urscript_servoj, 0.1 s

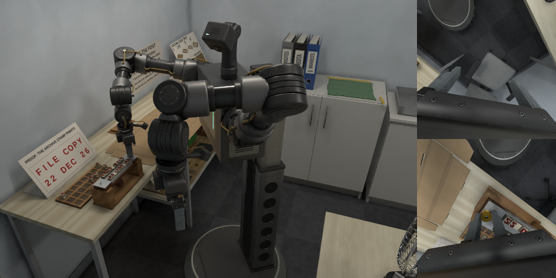R joints 102 26 -111 116 -71 2 168, 462 -179 124, 0 0 -100, -18 98 0, 24. L joints -1 132 7 111 -77 41 118, 354 525 396, 0 0 -100, 0 100 0, 110. Torso joints 718. Base. Camera 423 1150 976, -21 -83 -52, -97 25 -2
servoj([1.7737, 0.4470, -1.9424, 2.0224, -1.2364, 0.0415, 2.9334]) # right
rq_move(200) # right
servoj([-0.0099, 2.3112, 0.1174, 1.9322, -1.3474, 0.7186, 2.0656]) # left
rq_move(0) # left
set_torso([0.718])
set_base([0.000, 0.000, 0.0000])

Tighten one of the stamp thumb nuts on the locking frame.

rq_move(167) # right
set_base([0.000, 0.000, -0.0002])
